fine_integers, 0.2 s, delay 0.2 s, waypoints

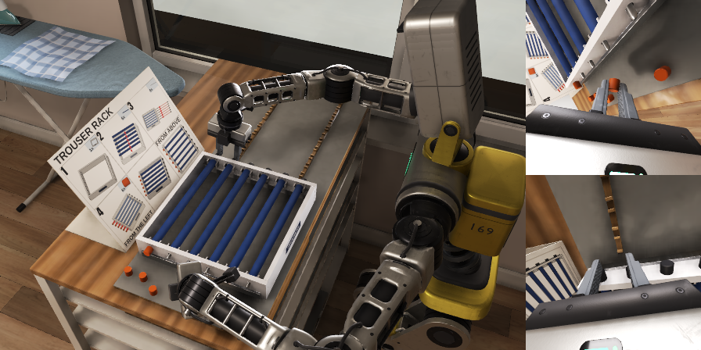R 607 -72 56, 11 0 -99, -99 1 -11, 42. L 502 367 65, 49 -44 -75, -41 65 -64, 17. Base. Camera 67 906 1063, 29 -65 -70, -92 -39 -2
60727,-7161,5631,-21582,21771,-1176,4157,50223,36672,6521,-8241,25202,-8610,1677,0,0,0

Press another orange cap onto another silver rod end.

60649,-6977,5631,-21560,21713,-1102,4159,55998,35868,6521,-12247,24131,-12864,0,-60,4,1
